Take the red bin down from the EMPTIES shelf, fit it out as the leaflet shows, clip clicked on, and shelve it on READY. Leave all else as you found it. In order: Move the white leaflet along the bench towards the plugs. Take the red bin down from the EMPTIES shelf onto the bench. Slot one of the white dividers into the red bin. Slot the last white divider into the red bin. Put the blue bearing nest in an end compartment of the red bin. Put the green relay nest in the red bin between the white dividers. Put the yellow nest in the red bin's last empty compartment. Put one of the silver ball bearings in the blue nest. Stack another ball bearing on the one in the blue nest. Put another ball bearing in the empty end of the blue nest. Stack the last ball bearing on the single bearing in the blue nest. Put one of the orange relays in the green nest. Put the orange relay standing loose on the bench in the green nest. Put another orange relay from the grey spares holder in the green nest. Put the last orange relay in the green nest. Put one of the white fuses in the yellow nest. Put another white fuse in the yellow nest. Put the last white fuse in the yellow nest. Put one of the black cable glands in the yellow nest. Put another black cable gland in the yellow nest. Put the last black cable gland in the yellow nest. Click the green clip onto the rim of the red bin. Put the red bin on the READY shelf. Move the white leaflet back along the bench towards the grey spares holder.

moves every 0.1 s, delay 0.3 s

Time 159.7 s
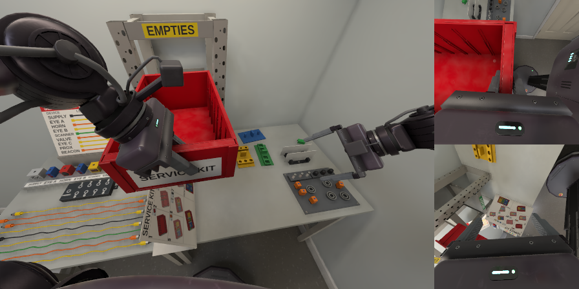C545 R572587321442577528525549417110e631551231 L489561295550586512514506401023e381522267 E506545

L509514498504502501500e515521542
L507510498503502501500e517526543
L506508498504502501500e519526539
L507508497504502500500e519524532
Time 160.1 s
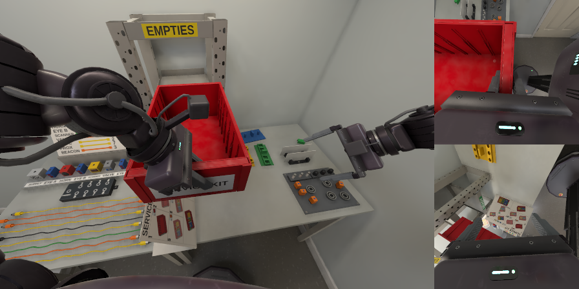C545 R572587322442577528525549417110e631550231 L495570293549586511510506401023e385522275 E506545

L507509497504502500500e517523527
L507509497e517518522
L510513497504502501500e519517521
Re500497503 L517524496505504501500e521514521
